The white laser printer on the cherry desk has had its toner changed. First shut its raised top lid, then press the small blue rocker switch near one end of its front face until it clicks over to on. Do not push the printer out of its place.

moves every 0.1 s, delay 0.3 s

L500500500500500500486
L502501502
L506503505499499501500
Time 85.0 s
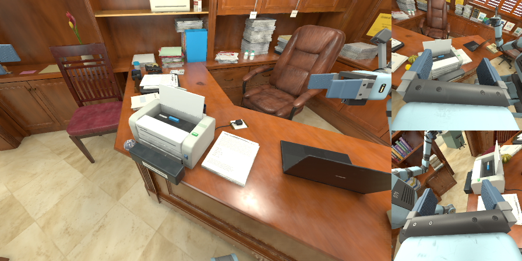C543 R577544342403512519522528593094e640612269 L390529345588508546546496411094e346586245

L513507511498497502500
L521511517497496504500
L529515524496495505500
L535518530495494506500
L538520532495493506500
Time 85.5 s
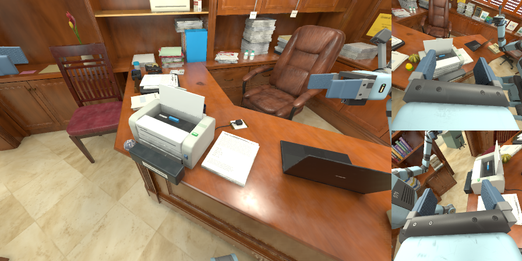C543 R577544342403512519522528593094e640612269 L396532350586512549550495413080e347586247

L538521533495493506500
L538521533495493507500
L539521533494492507500
L539521533494492506500
L539520533495492506500
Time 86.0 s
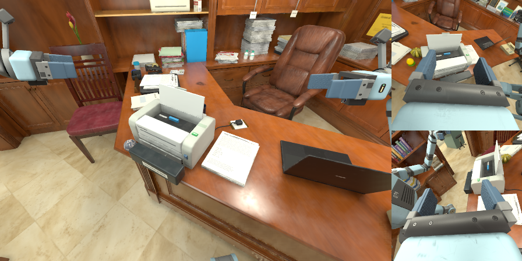C543 R577544342403512519522528593094e640612269 L416543367578527557560494420080e353583261

L538521533495493507500
L538521533494493507500
L539520533494492507500e533498532
L539520532495492507500e554518533
L539521532495493507500e571531531
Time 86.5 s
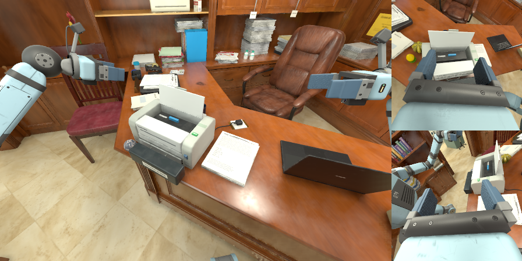C543 R577544342403512519522528593094e640612269 L437554386565542563571494430080e365580278

L539522533494492506500e575526528
L538522533494492506500e571514524
L538521532495492507500e566504521
L535519529495493506500e557498517
L530516524495494505500e548494514
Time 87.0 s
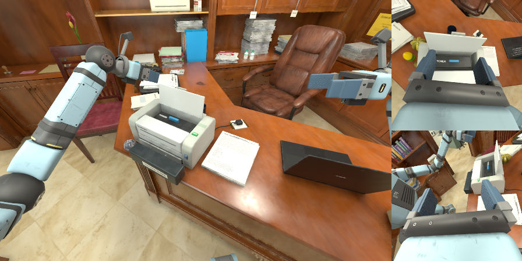C543 R577544342403512519522528593094e640612269 L458565404551556566581496441080e400590294

L521513518497495504500e535494509
L513508511498497503500e522495505
L506504505
L502502502
L500501501
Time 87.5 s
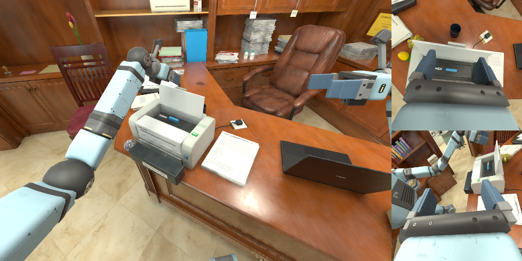C543 R577544342403512519522528593094e640613269 L473573415539565566586500449080e422587301

hold
hold
hold
L502503503e506500501
L504506508500499500500e514500501
L509511515e521496504
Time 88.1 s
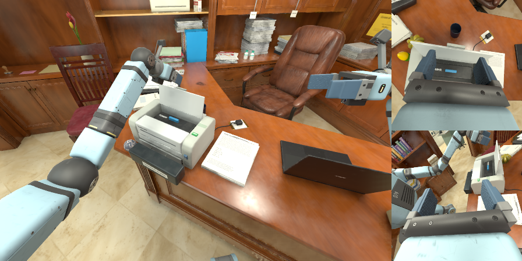C543 R577544342403512519522528593094e640613269 L473573416539565566586500449080e423587301

L514515522
L517519527
L518521528
L515522523
L510521517500500500476e512480507
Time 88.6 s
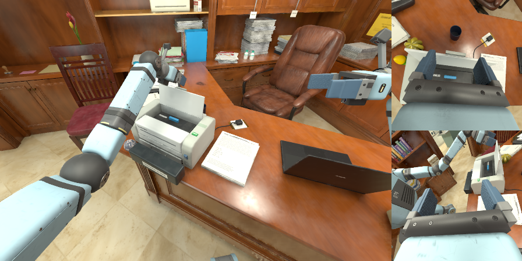C543 R577544342403512519522528593094e640612269 L479580426538565566587500450080e434582304

L504516507e503492503
L498511499
L494507493
L493507490
L492507489
